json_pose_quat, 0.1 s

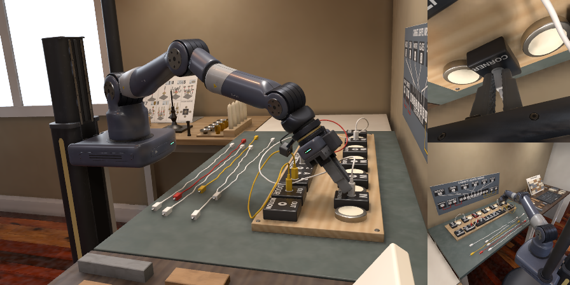R 790 -334 884, 58 -12 -81, 20 98 0, 12. Base. Camera 815 -1194 1187, -34 91 -22, 94 33 -7
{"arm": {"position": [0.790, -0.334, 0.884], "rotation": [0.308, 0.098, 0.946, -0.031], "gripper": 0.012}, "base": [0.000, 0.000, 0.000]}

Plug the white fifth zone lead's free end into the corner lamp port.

{"arm": {"position": [0.789, -0.334, 0.884], "rotation": [0.307, 0.098, 0.946, -0.030], "gripper": 0.022}}
